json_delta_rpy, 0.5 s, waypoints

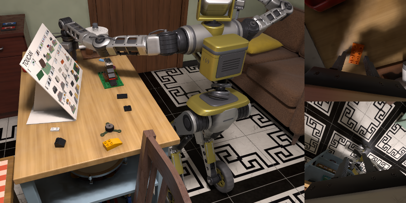R 270 -300 1026, 0 0 -100, -76 -65 0, 42. L 493 575 834, 0 0 -100, 80 -60 0, 52. Base. Camera -911 737 1509, 74 -35 -57, -41 -91 2

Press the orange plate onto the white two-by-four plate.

{"left": {"position": {"x": 0.1, "y": -0.1, "z": 0.2}, "grip": 0.17}, "base": {"forward": -0.1, "left": 0.0, "turn_left": 0.0}}
